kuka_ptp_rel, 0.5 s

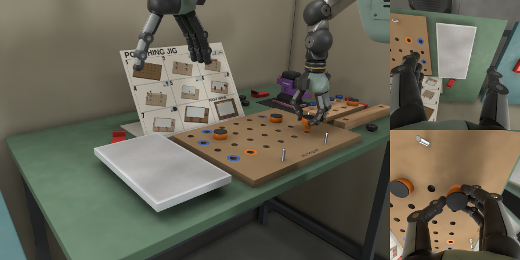R joints 89 38 -120 121 -63 -16 -21, 387 -180 70, 1 0 -100, -99 -16 -1, 37, tips 0 -25 144, 23 20 146, 0 30 147, -23 19 145. L joints 137 67 -128 134 -84 17 62, 379 332 301, -1 0 -100, 0 100 0, 126, tips 0 76 145, 23 -74 147, 0 -74 147, -23 -74 147. Torso joints 875. Base. Camera -186 701 405, 74 -56 -36, -60 -80 0

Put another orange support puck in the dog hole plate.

R: PTP_REL {A1 -0.85, A2 -0.82, A3 -0.31, A4 -1.49, A5 -0.01, A6 0.13, A7 -0.44}
R: GRIP(22.9)
